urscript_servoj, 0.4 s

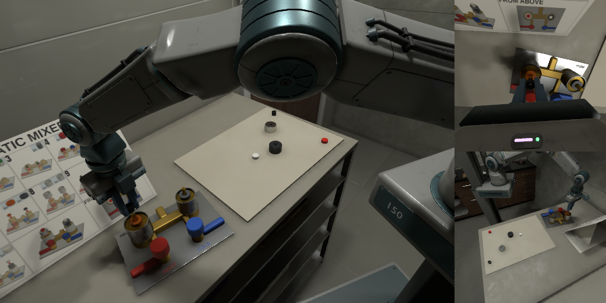R joints 13 65 -29 60 31 61 15, 660 -303 128, 1 0 -100, -84 -54 -1, 17. Torso joints 606. Base. Camera 542 142 571, -21 -76 -62, -94 32 -8
servoj([0.2327, 1.1299, -0.5099, 1.0523, 0.5375, 1.0694, 0.2550])
rq_move(217)
set_torso([0.606])
set_base([0.000, 0.000, 0.0000])

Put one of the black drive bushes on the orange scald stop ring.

servoj([0.2354, 1.1441, -0.5047, 1.0517, 0.5406, 1.0549, 0.2527])
rq_move(255)
set_base([0.000, 0.000, -0.0002])
